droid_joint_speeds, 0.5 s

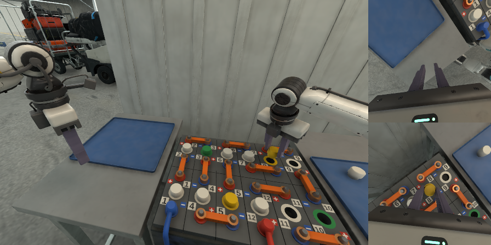R joints 82 57 -75 95 68 -101 98, 520 -397 75, 14 -28 -95, -89 -45 0, 36. L joints 98 43 -81 89 -85 105 -4, 500 241 151, 0 0 -100, -77 -64 0, 30. Torso joints 313. Base. Camera 158 -12 463, 83 -11 -54, -13 -99 0

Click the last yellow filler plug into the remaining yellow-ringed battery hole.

[-0.06, 0.02, -0.01, 0.03, -0.03, 0.05, 0.02, 0.79, 0.00, 0.00, 0.00, 0.00, 0.00, 0.00, 0.00, 0.77, 0.000, 0.000, 0.000, 0.000]
